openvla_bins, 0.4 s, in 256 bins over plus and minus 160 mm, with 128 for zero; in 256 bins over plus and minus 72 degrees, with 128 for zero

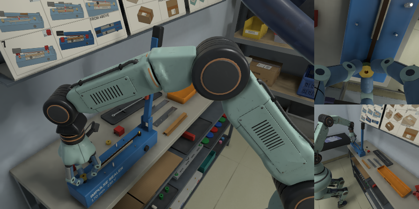R -215 207 682, -1 82 57, 63 45 -64, 14, tips 0 -15 145, 13 7 146, -13 8 146. Base. Camera 1489, 1 -82 -57

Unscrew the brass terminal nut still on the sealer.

128 128 128 128 128 128 35 128 113 134 145 139 138 111 139 137 128 128 128
